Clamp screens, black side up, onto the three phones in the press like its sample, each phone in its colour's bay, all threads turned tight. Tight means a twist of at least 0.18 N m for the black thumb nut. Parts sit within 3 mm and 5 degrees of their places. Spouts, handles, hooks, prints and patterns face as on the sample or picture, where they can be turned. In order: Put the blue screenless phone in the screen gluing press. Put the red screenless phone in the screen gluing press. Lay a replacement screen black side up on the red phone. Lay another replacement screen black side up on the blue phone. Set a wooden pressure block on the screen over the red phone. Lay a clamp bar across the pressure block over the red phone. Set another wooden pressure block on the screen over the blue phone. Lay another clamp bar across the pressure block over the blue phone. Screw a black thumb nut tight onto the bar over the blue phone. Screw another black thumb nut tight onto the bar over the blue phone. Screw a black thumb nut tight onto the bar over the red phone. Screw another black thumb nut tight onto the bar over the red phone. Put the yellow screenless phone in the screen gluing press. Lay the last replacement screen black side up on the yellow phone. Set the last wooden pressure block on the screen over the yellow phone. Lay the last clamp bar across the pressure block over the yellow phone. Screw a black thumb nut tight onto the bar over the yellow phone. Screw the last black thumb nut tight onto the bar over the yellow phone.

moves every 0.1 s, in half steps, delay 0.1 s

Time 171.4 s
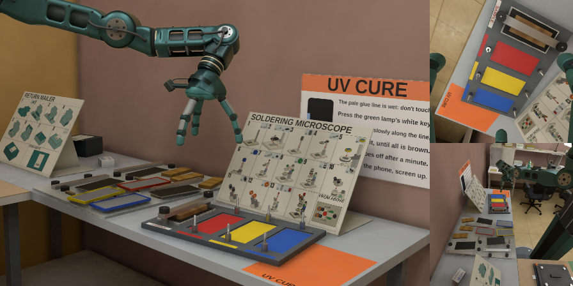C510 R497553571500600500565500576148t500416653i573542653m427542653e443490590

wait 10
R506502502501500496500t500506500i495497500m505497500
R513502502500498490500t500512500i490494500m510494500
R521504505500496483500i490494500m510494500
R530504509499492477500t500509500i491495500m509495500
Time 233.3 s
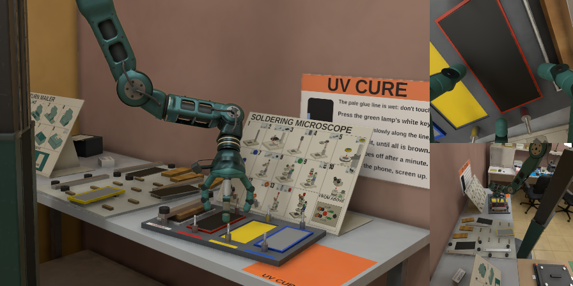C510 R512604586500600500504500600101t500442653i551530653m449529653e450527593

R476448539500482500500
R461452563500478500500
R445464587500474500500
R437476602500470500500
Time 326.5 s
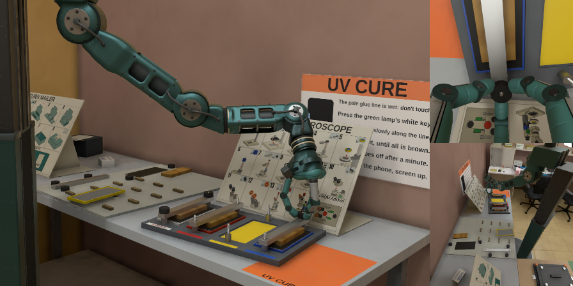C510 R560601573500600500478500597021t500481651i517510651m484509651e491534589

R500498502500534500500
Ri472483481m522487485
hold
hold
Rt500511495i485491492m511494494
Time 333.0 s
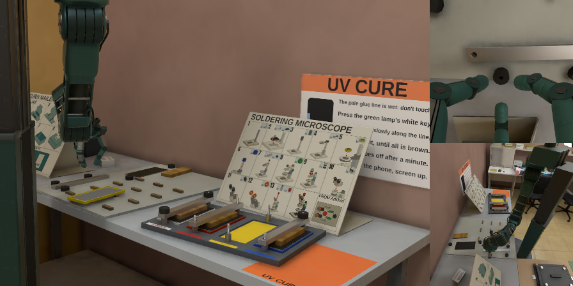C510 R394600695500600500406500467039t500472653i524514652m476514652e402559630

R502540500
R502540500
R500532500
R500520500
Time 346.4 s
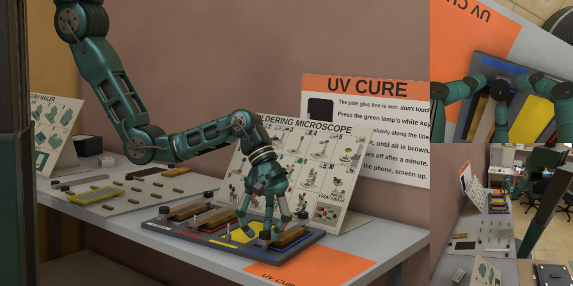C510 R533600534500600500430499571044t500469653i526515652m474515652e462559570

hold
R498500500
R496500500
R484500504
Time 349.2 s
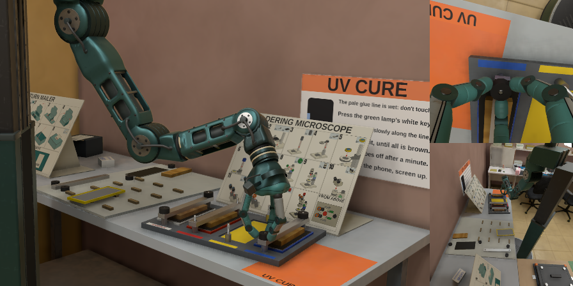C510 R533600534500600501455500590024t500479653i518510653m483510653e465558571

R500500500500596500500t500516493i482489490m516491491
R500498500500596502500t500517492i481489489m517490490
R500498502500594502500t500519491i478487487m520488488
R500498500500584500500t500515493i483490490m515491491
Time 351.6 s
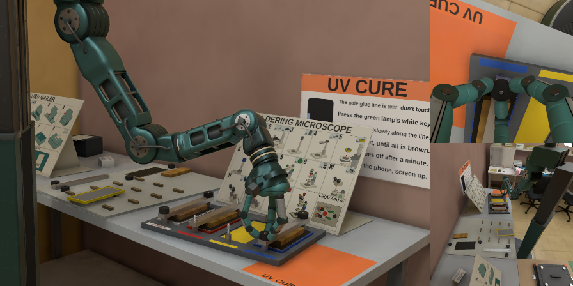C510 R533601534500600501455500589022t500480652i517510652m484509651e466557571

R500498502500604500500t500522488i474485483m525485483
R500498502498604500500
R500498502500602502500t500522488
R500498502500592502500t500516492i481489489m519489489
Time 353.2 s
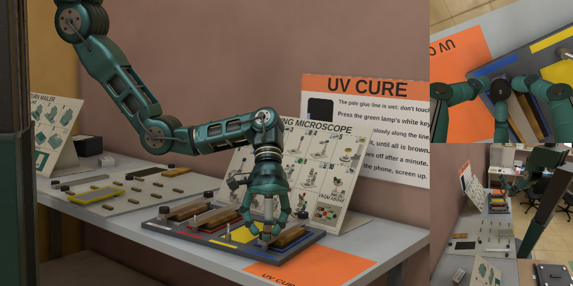C510 R533600534500600500483500599033t500475652i521512652m479512652e468556571

R500500498500400498500t500504500i497498500m503498500
R498500498500410498500t500505500m504498500
R498500498500448500500t500505500i496497500m505497500
R500500500500494500500t500505500i496498500
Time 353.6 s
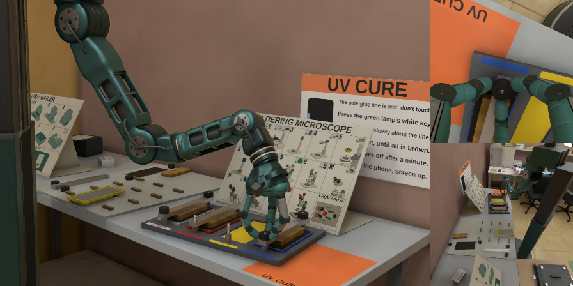C510 R533600534500600500426500568027t500479653i519511652m481511652e461560570

R500500502500546500500t500499500i496498500
R500502502500582500500t500506497i493496496m507496496
R500502500500600500500t500515493i484490490m517490490
R500500500500602500500t500521489i477487485m522487485
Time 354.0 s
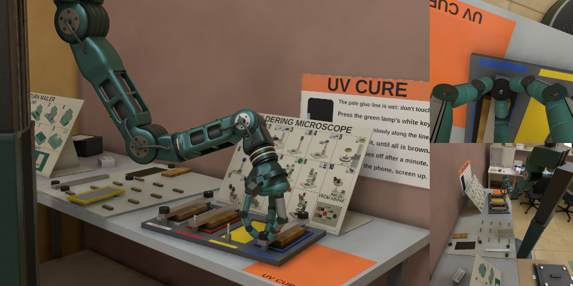C510 R533600534500600501456500590024t500479653i518510653m484509652e466557571

R500498500500602502500
R500498500500602502500t500521489i478487486m522487486
R500498502500604500500t500521489i476486485m524486485
R500498502498596500500t500522488i475485483m525485483
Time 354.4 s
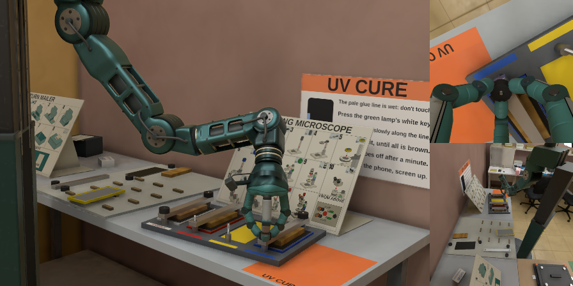C510 R533601534500600501526499597021t500481652i517510651m484509652e476549570

R500496500498560500500i475485483
R498498500500524502500
Rt500523488i474484483
Ri473484482
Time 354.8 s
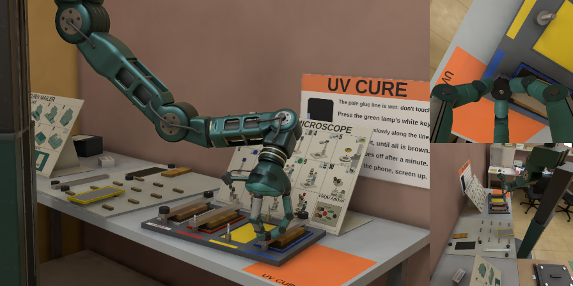C510 R533601534500600500558500582021t500480652i517510652m485508651e480544568

R498498500500500500500
hold
hold
hold
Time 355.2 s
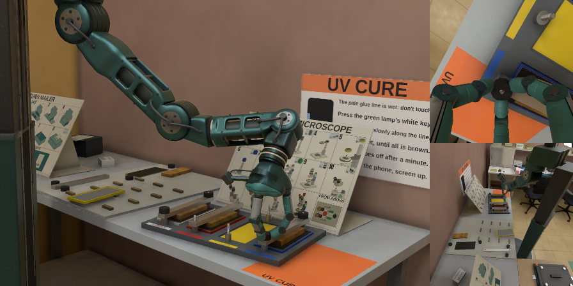C510 R533601534500600500558501582021t500480652i517510652m486508651e481544568

Rt500519490i478486486m520488487
Rt500508497i491494496m508495496
Rt500499500i500500501m499500500
Rt500499500i501500500
Rt500498500i501501500m499501500
Rt500498499i502501499m499500499
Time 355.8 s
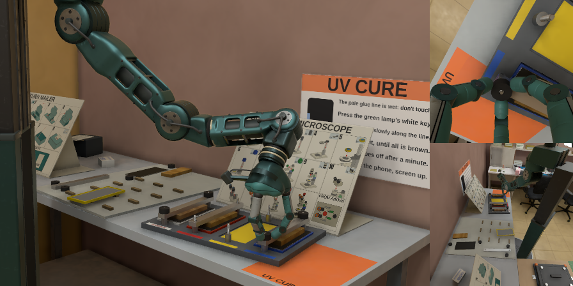C510 R533600534500600500558501581026t500478653i519511652m483510652e481544568

Rt500497499i503502499m498501499
Rt500497500
Rt500498500i501500500
Rm498501501
Rt500499500i500500501m497501501
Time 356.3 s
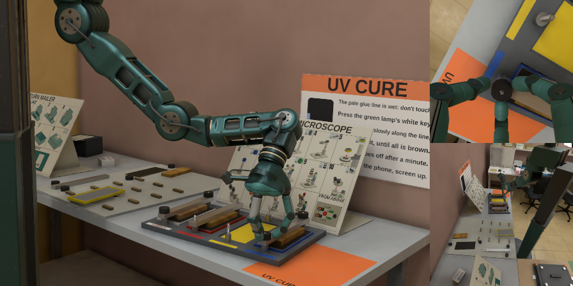C510 R533600534500600500558500581032t500475652i521512652m480512652e481544568

hold
Ri501501501
hold
Rm499501500
R500500502500496500500
R500500502500468500500
R498500502500434500500
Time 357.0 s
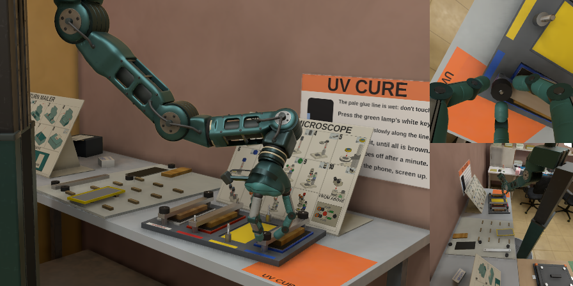C510 R533600534500600500556500583035t500474652i522513653m478513652e480544568

R496500502500416500500
R498500500500412500500t500501501i498499500m501499501
R500500500500410500500t500504501i495497500m504498501
R500500500500414500500t500504500m504498500
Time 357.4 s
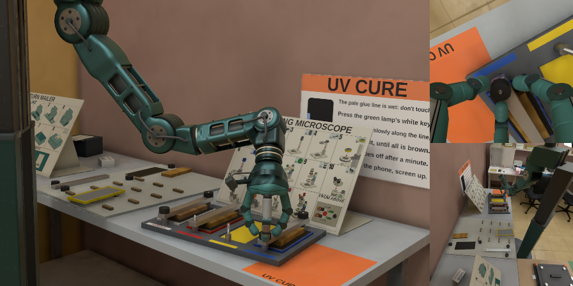C510 R533600534500600500500500600034t500475653i522512653m478513653e472552571

R498500500500446500500t500506500i495497500m505497500
R498500498500486498500i498499499
R500500500500530498500t500508497i490494495m510494496
R500500500500564500500t500513493i483490490m516491491
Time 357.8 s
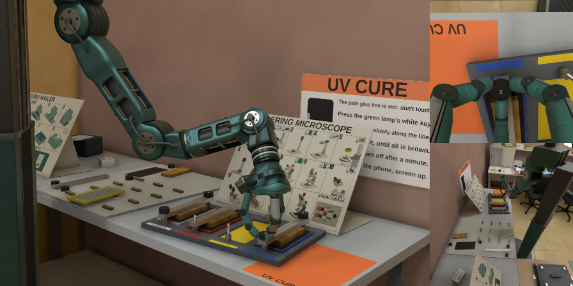C510 R533600534500600500471500596025t500479653i518510653m482510653e466557572

R500500500500582502500t500513493m516491490
R500500500500586500500t500514493i482490490m517490490
R500498500500586500500t500518491i478487487m520489488
R500498500500582500500t500521489i475485483m524486484
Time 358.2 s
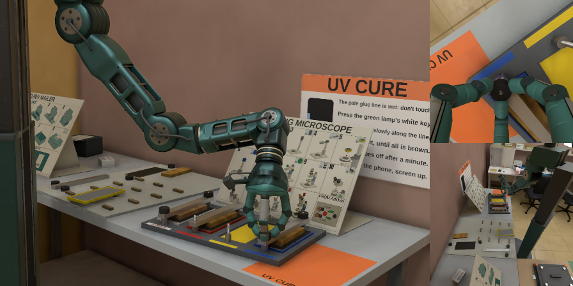C510 R533601534500600500534500594022t500480652i516509652m484509652e476549570

R500498500500556500500t500522488i474485482m525486483
Rt500523488
R496498500500506502500
R496498500
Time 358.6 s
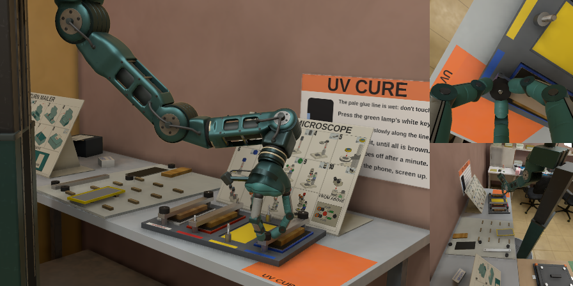C510 R533600534500600500555500583021t500479652i516509651m485509651e480545569

hold
R498498500500500500500
hold
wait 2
R498500500500500500500i474484482m523486484
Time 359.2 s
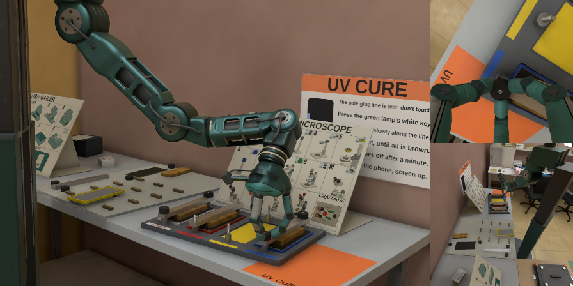C510 R533600534500600500555501583021t500479652i516509651m485509651e480544569

Ri474484482m523486484
R498498500t500523487i474483482m523486484
Ri475483482m523486484
Ri475483482m523486484
Rt500512494i486491492m512492493
Rt500500501i499500500m500500501
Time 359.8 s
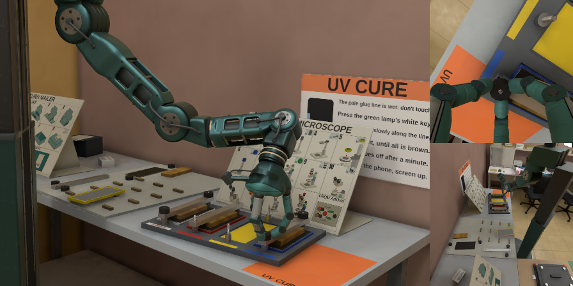C510 R533601534500600500555501584021t500479652i516509651m485509651e480544569

R496496500t500499500i501500500m499500500
Rt500499500i501501500m499501500
R498498498502504500500t500499499i502501500m499500499
Rt500498500i502501500m499500499
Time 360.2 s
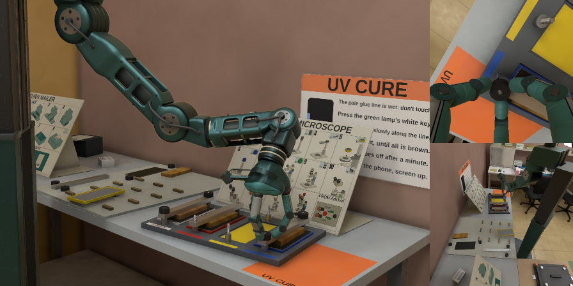C510 R533600534500600500556500583027t500477652i518510652m482511652e480544568

Rt500496500i505503500m496503499
Rm494503500
hold
R500496502
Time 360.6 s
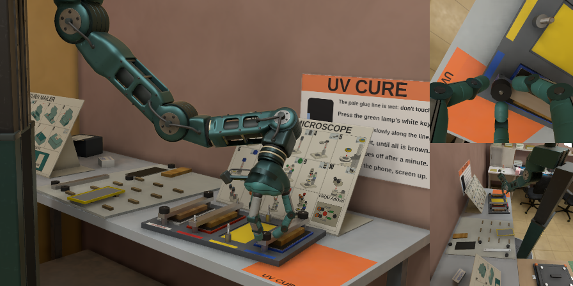C510 R533600534500600501556500583035t500473652i522513652m478513652e480544568

R500488502m499500501e498490502
R500476500i501501500e498476502
R502462500e500462500
R500452500e500460500
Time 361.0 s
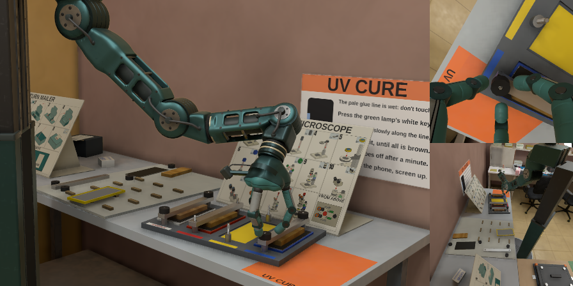C510 R533596534500600500556500583038t500473652i523513652m476514653e480542568

R500450500e500460500
R500456500e498462500
R500462500e498462500
R500460500e498462500
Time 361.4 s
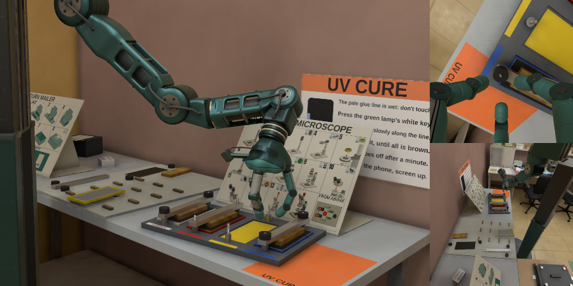C510 R533587534500600500556500583038t500473652i524514652m476514653e480534568

R500462500e498462502
R500462500e498462502
R500464500e498462502
R500464500e498462502
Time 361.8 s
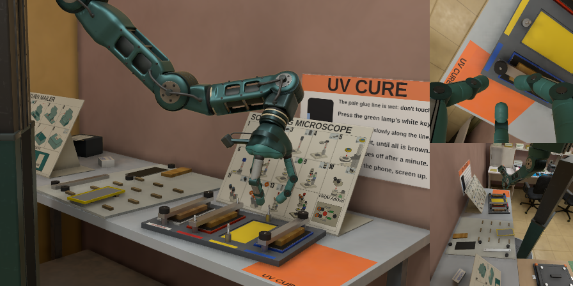C510 R533579534500600500556500583038t500473652i524514652m476514653e480526568

R500462500e498462500
R500462500e498462502
R500462500e498462502
R500464500e498462502
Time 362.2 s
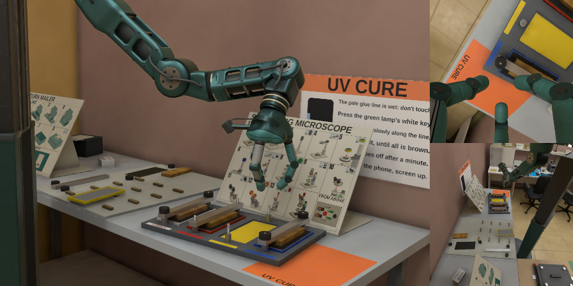C510 R533570534500600500556500583038t500473652i524514652m476514653e480516568

R500462500e498462502
R500462500e498462502
R500462500e498462502
R500470500e498462502
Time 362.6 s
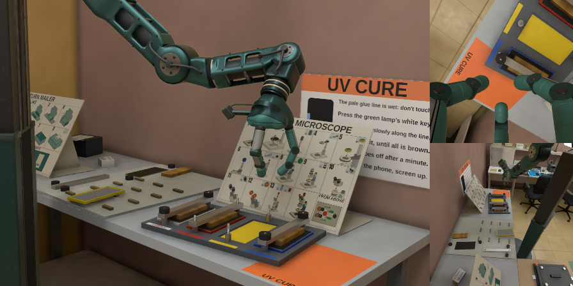C510 R533563534500600500556500583038t500473652i524514652m476514653e480510568

R500484500e498470502
hold
hold
hold
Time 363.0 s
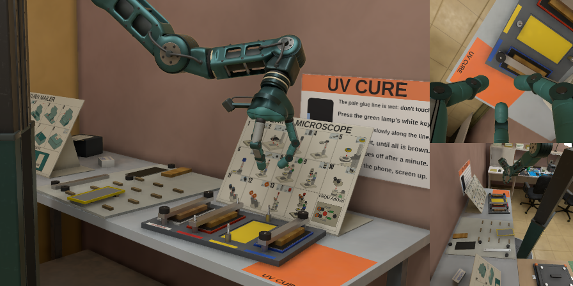C510 R533560534500600500556500583038t500473652i524514652m476514653e480504568

hold
R500498500
R501498506500498500500t500499500
R500498514500494500500
R501498526500488500500
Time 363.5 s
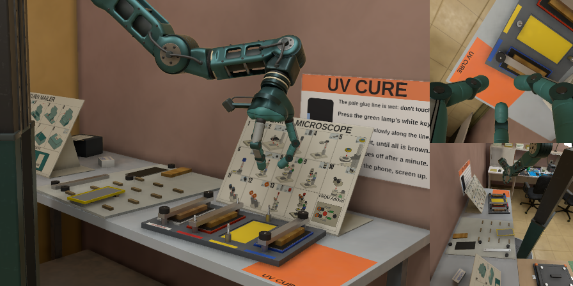C510 R533560534500600501556500583038t500473652i524514652m476514653e480504568

R500500540500480500500
R502500558500474498500
R500500572500466500500
R498500587500460500500
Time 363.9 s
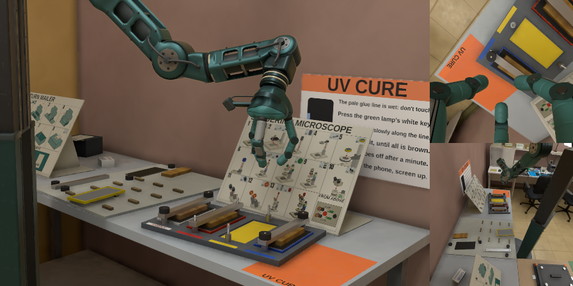C510 R533560542500600500545500589039t500472652i524514652m476514653e477509573

R493500597500454500500
R487500604500452500500
R483500604500452500500
R479500605500452500500
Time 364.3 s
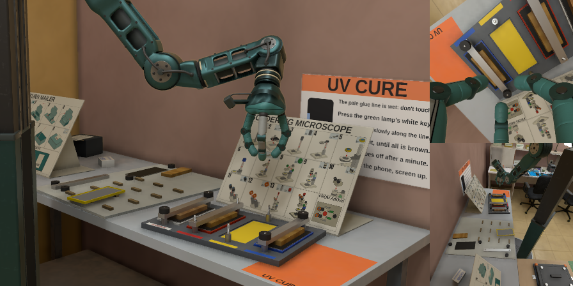C510 R532560562500600500515500599039t500472652i524514652m476514653e470516584

R475502603502450500500
R471502602502450500500
R467502600502450500500
R465502600500452500500
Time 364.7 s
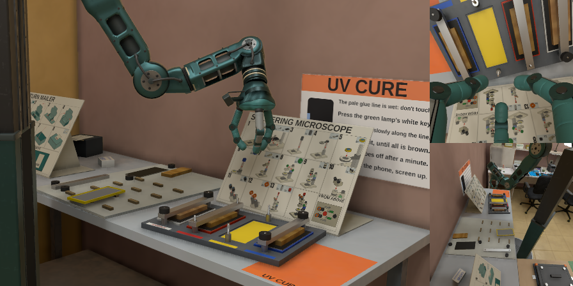C510 R527560583500600500479500598039t500472652i524514652m476514653e461522592

R461504599500452500500
R458504595502450500500
R452504594502450500500
R450506592502452500500
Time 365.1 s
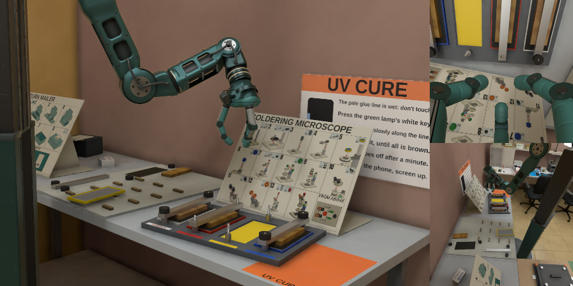C510 R519561604500600500447500585039t500472652i524514652m476514653e451526598

R448508592500452502500
R446508591500450502500
R444508591502450500500
R441510587502452500500
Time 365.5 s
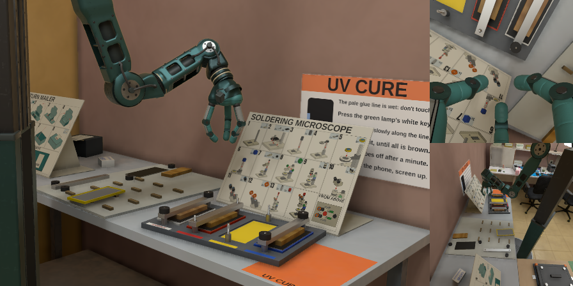C510 R508562623500600500420500561039t500472652i524514652m476514653e442528601

R441512585502452500500
R439514583502450500500
R437516581500450502500
R435518582500452502500
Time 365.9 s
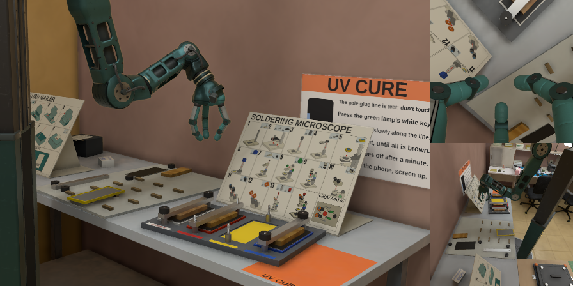C510 R496565641501600500404501529039t500472652i524514652m476514653e435530602

R434520580502452502500
R432522578502450500500
R430524574502450500500
R428526572500450500500
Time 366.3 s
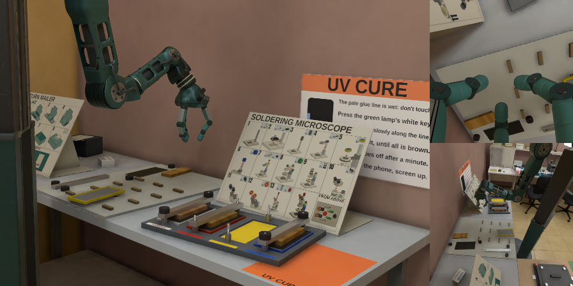C510 R480569660501600500401501489039t500472652i524514652m476514653e429530604

R427528570500452502500
R425532569502452502500
R423534565502452502500
R422538559502450500500
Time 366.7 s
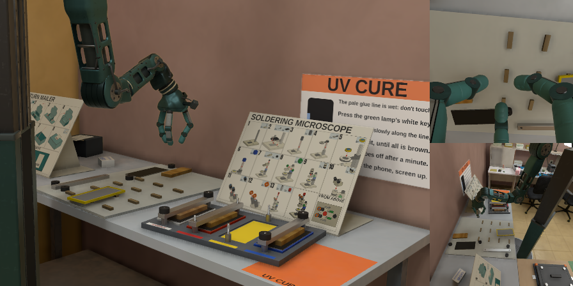C510 R467575672500600500409500459039t500472652i524514652m476514653e427530605

R422540557502450500500
R421544551502452502500
R421546549502452502500
R424548543500454502500
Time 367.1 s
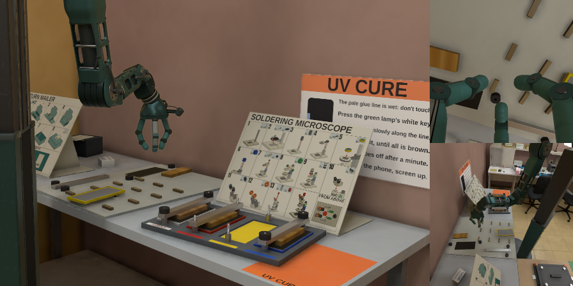C510 R450583684500600500428500430039t500472652i524514652m476514653e424530607

R430548536500456500500
R441544529502462500500
R452538521502470502500
R465528514502478502500
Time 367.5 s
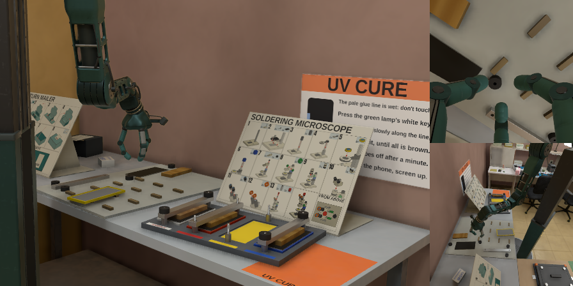C510 R436593692501600500454500411039t500472652i524514652m476514653e421529611

R477520509500486502500
R487512506500492500500
R494506503500496500500
hold
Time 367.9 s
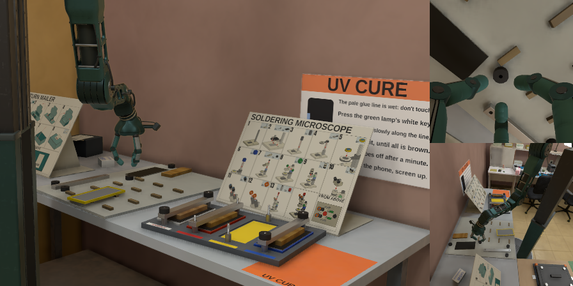C510 R430598694500600500465500406039t500472652i524514652m476514653e421529613

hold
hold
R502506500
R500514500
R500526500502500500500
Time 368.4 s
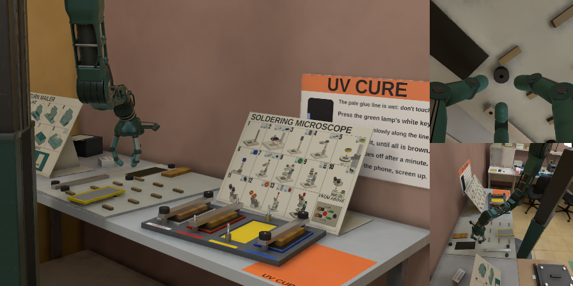C510 R430599694500600500465500406039t500472652i524514652m476514653e421529613

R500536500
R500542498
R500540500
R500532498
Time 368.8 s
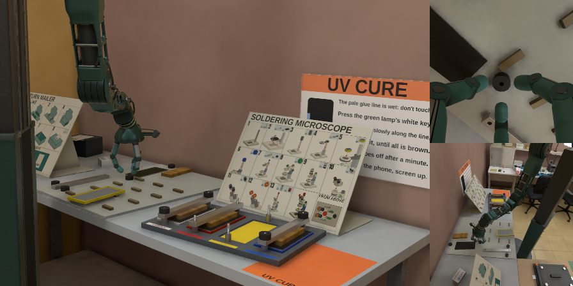C510 R430605694500600501465501406039t500472652i524514652m476514653e421528614

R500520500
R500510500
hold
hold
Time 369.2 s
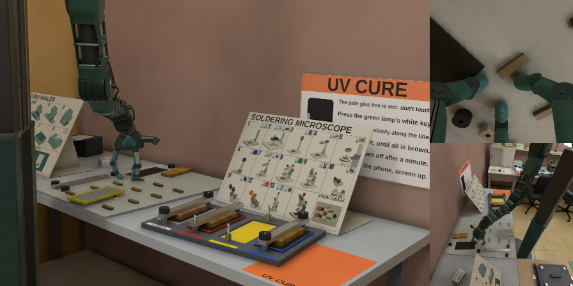C510 R430610694500600501465501406039t500472652i524514652m476514653e421528616

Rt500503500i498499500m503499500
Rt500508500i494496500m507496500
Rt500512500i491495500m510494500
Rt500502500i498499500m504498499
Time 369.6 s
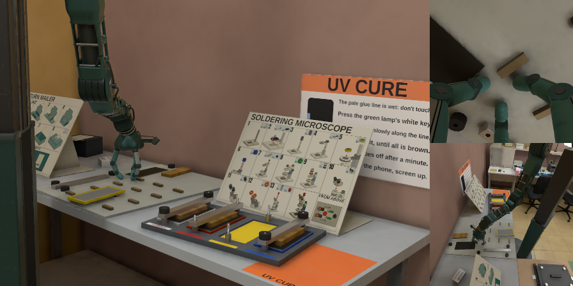C510 R430610694500600501465501406032t500477652i521512652m479512653e421528616

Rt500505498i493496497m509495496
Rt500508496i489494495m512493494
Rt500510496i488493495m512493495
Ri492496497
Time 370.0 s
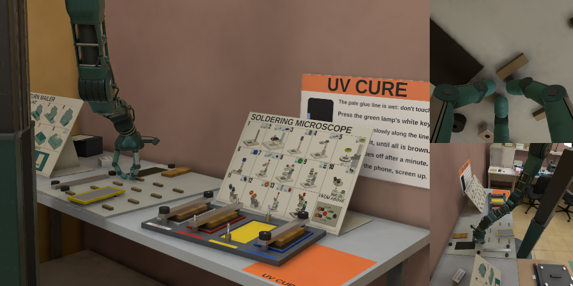C510 R430610694500600501465501406010t500486650i511507649m490506649e421528616

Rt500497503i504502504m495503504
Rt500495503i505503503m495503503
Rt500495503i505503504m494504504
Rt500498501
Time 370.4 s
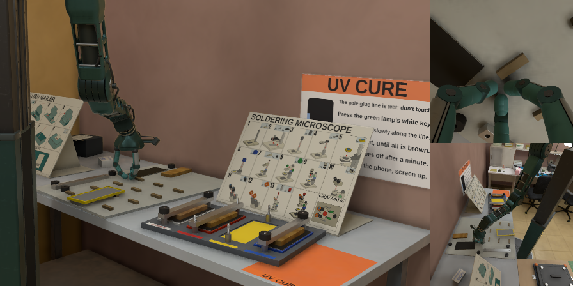C510 R430610694500600501465501406011t500485651i512507651m489506651e421528616

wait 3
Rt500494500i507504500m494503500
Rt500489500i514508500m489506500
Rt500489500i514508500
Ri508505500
